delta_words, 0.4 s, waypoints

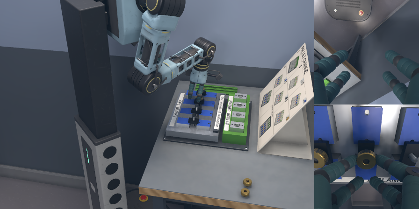R 130 874 1392, -14 99 3, -21 0 -98, 22, tips 18 -19 131, 19 19 130, -19 12 129, -19 -12 129. L -59 818 1608, 0 100 0, -59 0 81, 52, tips 19 34 131, 19 -34 131, -19 -34 131, -19 34 131. Base. Camera 922, -2 55 84, 100 3 0

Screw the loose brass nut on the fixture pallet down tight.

R left 1 near 3 ccw 10 close 15t500502500i500498500m500500500r500500500 L right 0 close 1i500500500m500500500r500500500 B500500500
